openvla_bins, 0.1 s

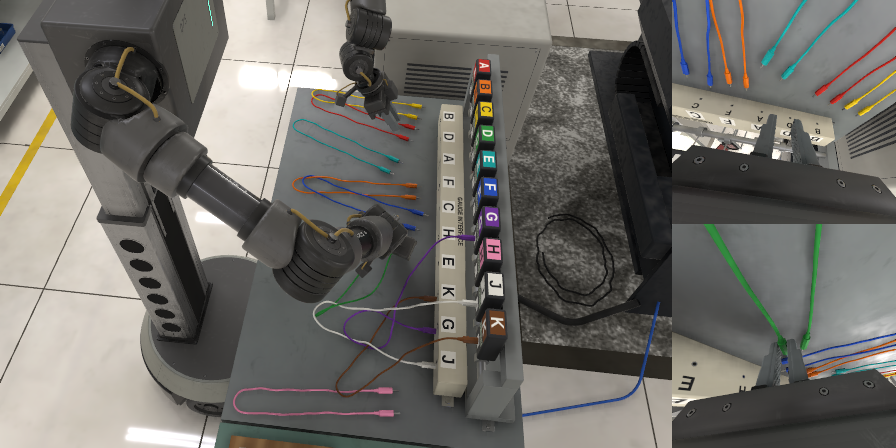R 138 51 1383, 22 16 96, -89 -38 27, 11. L 148 -257 1481, 49 56 67, 11 -80 59, 22. Base. Camera 1178, 1 -59 -81

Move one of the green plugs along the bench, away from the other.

123 128 112 128 129 130 0 128 128 128 128 128 128 50 128 128 128
